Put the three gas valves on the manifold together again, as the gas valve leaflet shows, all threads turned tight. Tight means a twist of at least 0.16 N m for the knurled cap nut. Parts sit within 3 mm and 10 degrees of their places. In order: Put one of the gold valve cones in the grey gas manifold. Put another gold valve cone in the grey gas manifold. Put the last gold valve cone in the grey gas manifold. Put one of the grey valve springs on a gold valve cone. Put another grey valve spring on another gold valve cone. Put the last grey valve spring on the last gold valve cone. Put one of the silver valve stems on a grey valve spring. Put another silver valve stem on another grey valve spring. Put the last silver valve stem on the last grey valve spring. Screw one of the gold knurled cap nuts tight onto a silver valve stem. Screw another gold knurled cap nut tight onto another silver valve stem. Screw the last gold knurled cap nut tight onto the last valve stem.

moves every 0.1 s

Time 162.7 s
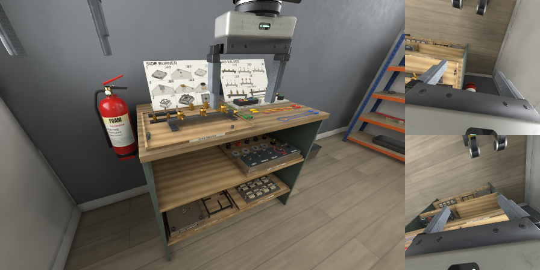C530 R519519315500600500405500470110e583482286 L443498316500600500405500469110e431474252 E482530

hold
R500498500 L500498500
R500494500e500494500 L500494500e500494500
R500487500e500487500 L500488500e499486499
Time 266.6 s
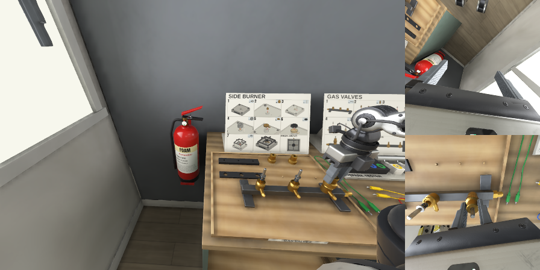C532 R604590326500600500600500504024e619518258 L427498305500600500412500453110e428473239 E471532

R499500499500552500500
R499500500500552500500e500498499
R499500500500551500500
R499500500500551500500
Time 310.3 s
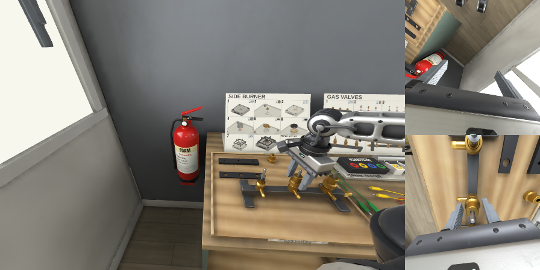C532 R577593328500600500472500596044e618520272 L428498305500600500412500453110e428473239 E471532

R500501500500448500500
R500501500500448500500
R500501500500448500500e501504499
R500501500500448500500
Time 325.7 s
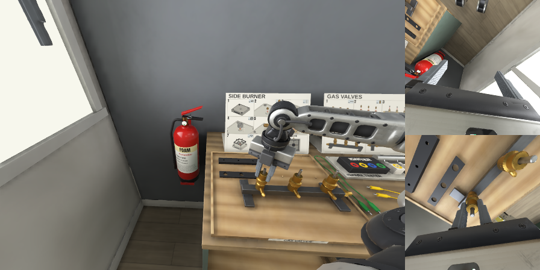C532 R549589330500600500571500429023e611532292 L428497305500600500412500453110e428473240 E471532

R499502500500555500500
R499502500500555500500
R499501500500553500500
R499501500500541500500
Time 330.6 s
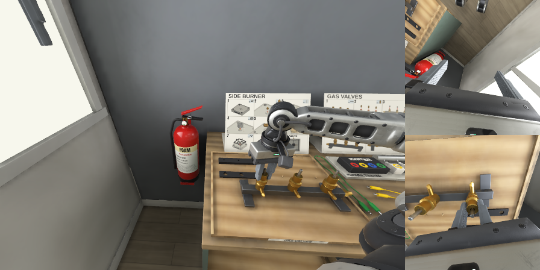C532 R549590330500600500400500498024e610531292 L428497305500600500412500453110e428473240 E471532

R499500500500553500500
R499500500500553500500
R500500500500553500500
R500500500500553500500
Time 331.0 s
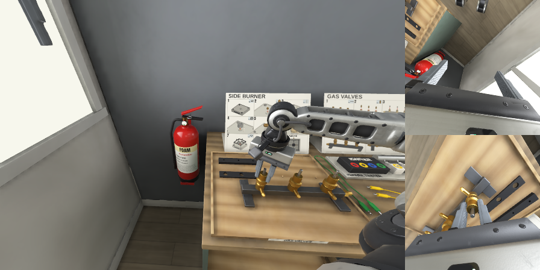C532 R549590330500600500429500571024e611531292 L428497305500600500412500453110e428473240 E471532

R499500500500553500500
R499500500500552500500
R499500500500552500500
R500500500500552500500
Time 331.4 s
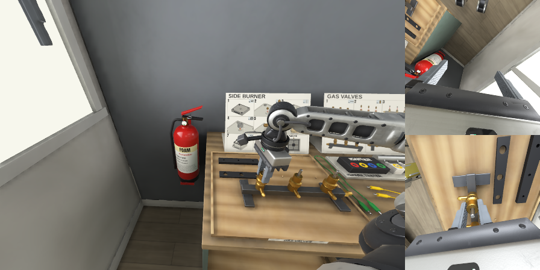C532 R549590330500600500501500600024e610532292 L428497305500600500412500453110e428473240 E471532

R500500500500552500500
R500500500500552500500
R499500500500552500500
R499500500500553500500
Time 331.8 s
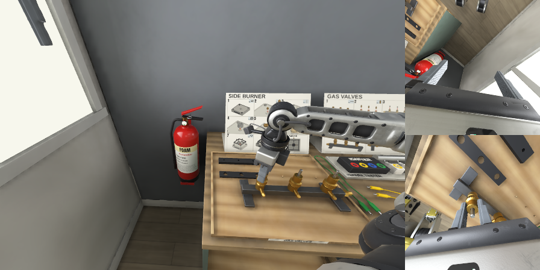C532 R549590330500600500572500569024e610531292 L428497305500600500412500453110e428473240 E471532

R499500500500553500500
R499500500500552500500
R499500500500552500500
R499500500500552500500
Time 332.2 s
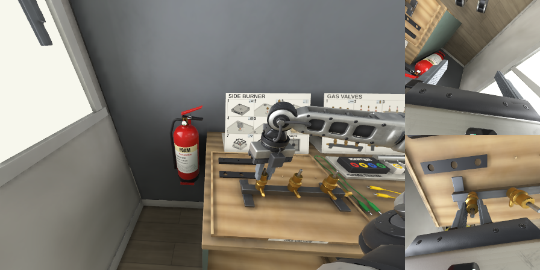C532 R549590330500600500600500497024e610531292 L428497305500600500412500453110e428473240 E471532

R499500500500552500500
R499500500500552500500
R499500500500552500500
R499500500500552500500
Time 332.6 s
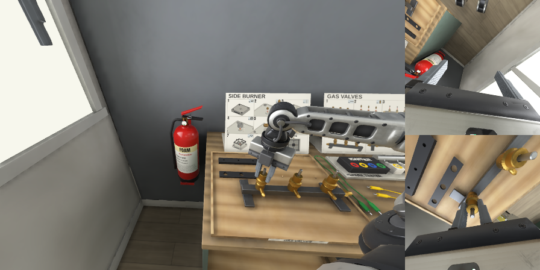C532 R549590330500600500568500426024e610531292 L428497305500600500412500453110e428473240 E471532

R499500500500552500500
R499500500500553500500
R499500500500550500500
R499500500500538500500
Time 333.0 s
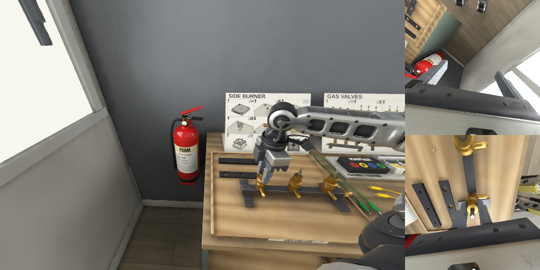C532 R549590330500600500499500400024e611531292 L428497305500600500412500453110e428473240 E471532

R499500500500525500511
R499500500500512500500
hold
hold
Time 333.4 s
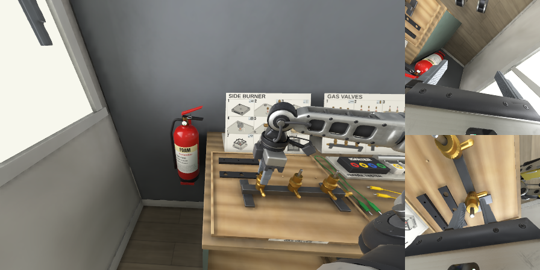C532 R549590330500600500483500401035e611531292 L428497305500600500412500453110e428473240 E471532

R501500500500497500500
R500500500500478500500
R500500500500458500500
R500500500500450500500
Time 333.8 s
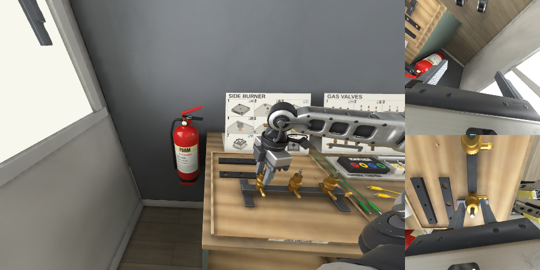C532 R549590330500600500525500403035e611531292 L428497305500600500412500453110e428473240 E471532

R500500500500448500500
R500500500500448500500
R500500500500448500500
R500500500501448500500
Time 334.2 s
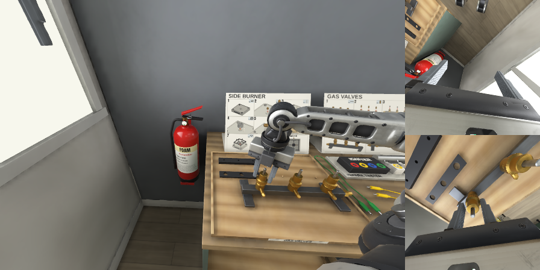C532 R549590330500600500581500442035e611531292 L428497305500600500412500453110e428473240 E471532

R500500500501448500500
R501500500500448500500
R500500500500448500500
R500500500500448500500
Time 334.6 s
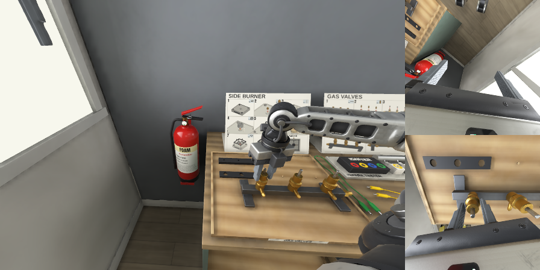C532 R549590330499600500596501527035e611531292 L428497305500600500412500453110e428473240 E471532

R500500500500447500500
R500500500500448500500
R500500500500448500500
R500500500500448500500
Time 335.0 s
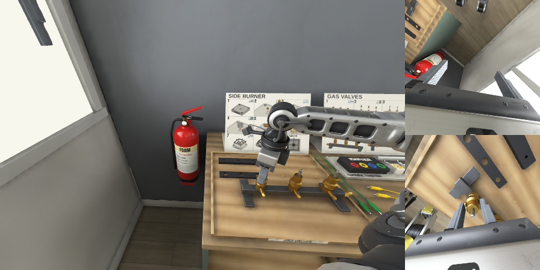C532 R549590330500600499548501588035e611531292 L428497305500600500412500453110e428473240 E471532

R500500500500448500500
R500500500500448500500
R500500500500448500500
R500500500500448500500
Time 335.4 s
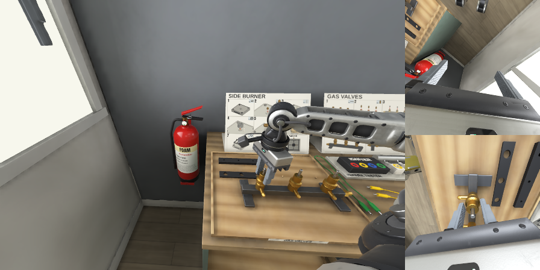C532 R549590330500600499471501596035e610531292 L428497305500600500412500453110e428473240 E471532

R500500500500448500500
R500500500500448500500
R500500500500448500500
R500500500500447500500
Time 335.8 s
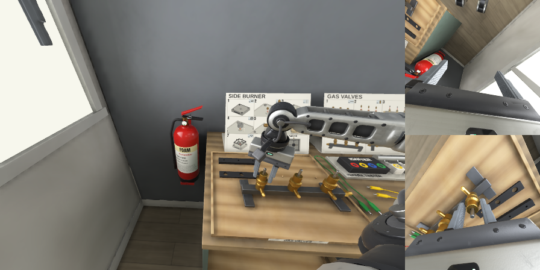C532 R549590330500600500411500546035e610531292 L428497305500600500412500453110e428473240 E471532

R500500500500447500500
R500500500500448500500
R500500500500451500500
R500500500500462500500
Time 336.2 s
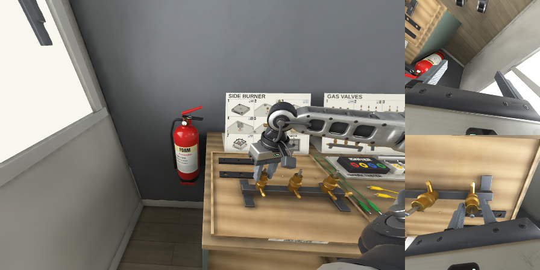C532 R549590330500600500402500480035e611531292 L428497305500600500412500453110e428473240 E471532

R500500500500475500500
R500500500500488500500
hold
hold
R500500500500500500481
